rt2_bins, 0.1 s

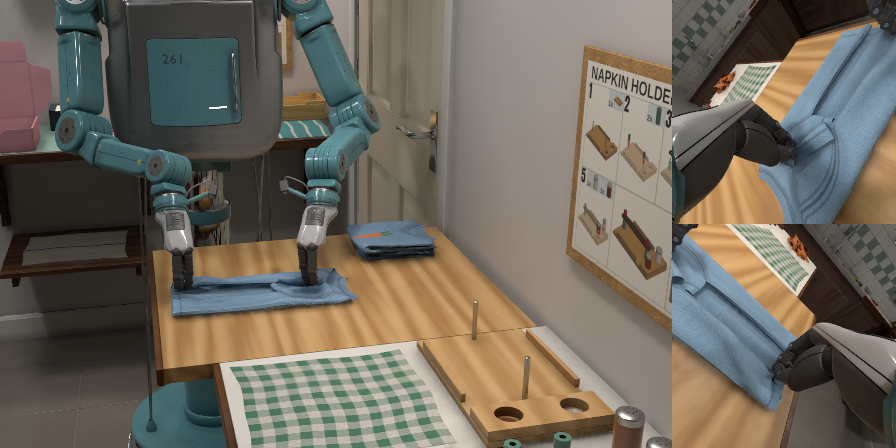R 486 -22 28, -4 0 -100, 100 8 -4, 0, tips 15 45 122, 22 52 125, 4 52 124. L 505 220 33, -4 1 -100, -97 25 4, 0, tips 15 -39 125, 21 -52 126, 5 -51 125. Base. Camera 2045 106 684, -94 10 -33, 11 99 -1

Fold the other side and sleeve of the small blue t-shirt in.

0 128 128 128 128 128 128 200 127 108 132 129 145 130 128 136 129 128 128 128 128 128 128 188 127 150 131 128 109 129 128 117 129 128 128 128
